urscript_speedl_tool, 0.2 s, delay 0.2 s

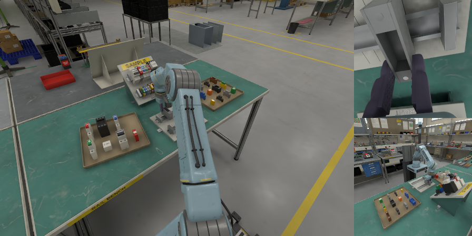R -81 595 758, 1 100 -1, -78 0 -63, 21. Base. Camera 654, 0 66 75, 100 0 0

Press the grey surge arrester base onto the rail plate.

speedl(in_tool([-0.002, 0.001, -0.004, 0.00, 0.00, 0.00]), a=5)
rq_move(127)
set_base([0.000, 0.000, 0.00])
